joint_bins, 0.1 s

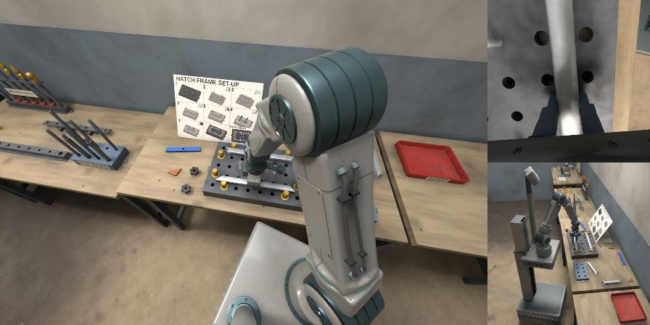R joints -59 28 -11 128 13 24 -69, 311 295 66, 0 0 -100, -96 -29 0, 25. Torso joints 546. Base. Head 26 56. Camera -13 182 725, 50 25 -83, 44 -90 0

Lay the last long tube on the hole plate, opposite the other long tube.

129 128 129 128 129 127 127 83 128 128 128 128 128 128
